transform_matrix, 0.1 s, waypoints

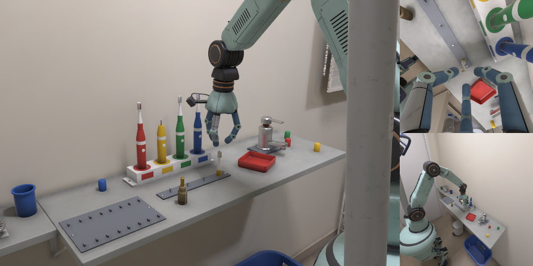R 470 -32 123, 6 0 -100, 50 -87 3, 34, tips 0 -25 146, 22 13 146, -22 12 146. Base. Camera -253 635 466, 73 -60 -31, -63 -78 1
matrix: 0.865 0.497 0.062 0.470 0.498 -0.867 0.004 -0.032 0.055 0.027 -0.998 0.123; gripper: 0.034; thumb: 0.000 -0.025 0.146; index: 0.022 0.013 0.146; middle: -0.022 0.012 0.146
base: 0.000 0.000 0.000

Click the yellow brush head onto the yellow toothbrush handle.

matrix: 0.865 0.497 0.062 0.466 0.498 -0.867 0.004 -0.031 0.056 0.027 -0.998 0.105
